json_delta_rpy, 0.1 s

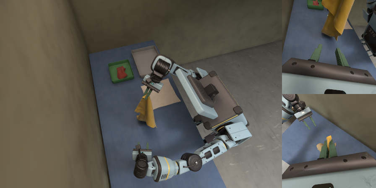R 559 -61 1298, 54 25 -80, 67 -70 23, 4. L 639 129 1058, -28 -77 -58, -94 34 1, 44. Base. Camera 716 483 2179, -13 -54 -83, -96 29 -4

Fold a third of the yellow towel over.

{"right": {"grip": 0.00}}
